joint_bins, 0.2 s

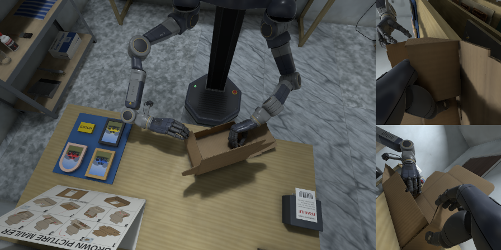R joints 30 88 -124 34 26 82 58, 634 -131 896, 22 72 -66, -8 69 72, 57, tips 15 18 126, 23 88 127, 3 91 125, -12 92 122, -28 94 107. L joints 45 48 -62 91 64 -53 -85, 616 128 834, 79 0 -62, 0 100 0, 7, tips 16 -29 126, 23 -53 127, 4 -50 124, -12 -45 121, -28 -49 109. Torso joints 441. Base. Camera 898 -29 1668, -38 -9 -92, -19 98 -2

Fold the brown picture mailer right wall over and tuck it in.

126 137 134 141 102 107 124 137 128 124 127 128 127 128 128 126 128 128 125 128 128 126 129 128 128 128 128 128 128 128 0 128 128 128 128 128 128 128 128 128 128 128 128 128 128 128 128 128 128 128
